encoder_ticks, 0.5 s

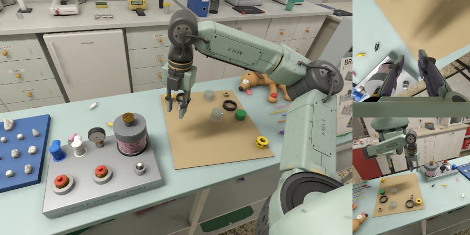R joints 45 107 -68 109 -66 104 110, 634 101 150, 0 1 -100, -64 -77 -1, 34. Torso joints 616. Base. Camera 192 255 558, 68 -24 -69, -28 -96 5
2558,3266,1276,3288,1302,3229,3301,34,616,0,0,2048

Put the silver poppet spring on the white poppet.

2546,3244,1157,3111,1209,3187,3097,34,616,0,0,2048
